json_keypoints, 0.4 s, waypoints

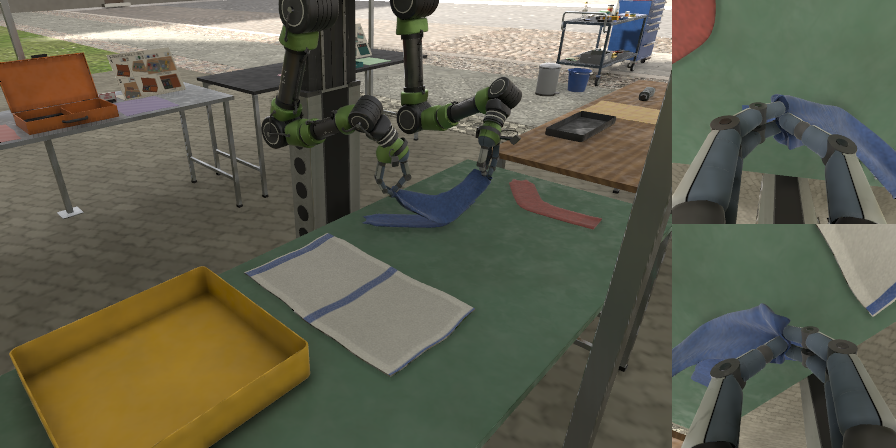R 319 -146 148, 2 2 -100, -63 -77 -3, 0, tips 0 -5 142, 12 8 145, -12 7 144. L 440 143 149, 0 -4 -100, 14 -99 4, 0, tips 0 4 141, 12 -7 144, -12 -8 144. Base. Camera 1119 -1115 705, -65 60 -47, 69 72 -3
{"right": {"points": [316.8, -148.4, 268.1, 325.4, -138.0, 148.4, 312.8, -153.5, 147.8], "thumb": [0.0, -5.1, 141.6], "index": [11.5, 7.6, 144.7], "middle": [-11.5, 7.3, 144.4]}, "left": {"points": [439.1, 146.9, 269.0, 441.0, 132.7, 149.5, 438.2, 152.5, 148.7], "thumb": [0.0, 3.7, 140.6], "index": [11.5, -7.4, 144.4], "middle": [-11.5, -8.3, 144.5]}, "base": [0.0, 0.0, 0.000]}

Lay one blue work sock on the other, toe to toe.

{"right": {"points": [248.9, -123.3, 196.1, 257.5, -112.9, 76.4, 244.9, -128.4, 75.9], "thumb": [0.0, 8.8, 134.4], "index": [11.5, -5.4, 138.6], "middle": [-11.5, -5.5, 138.2]}, "left": {"points": [371.3, 172.8, 196.5, 373.2, 158.7, 76.9, 370.4, 178.5, 76.2], "thumb": [0.0, -7.9, 134.5], "index": [11.5, 3.7, 139.1], "middle": [-11.5, 3.9, 139.1]}, "base": [0.1, -0.1, 0.000]}
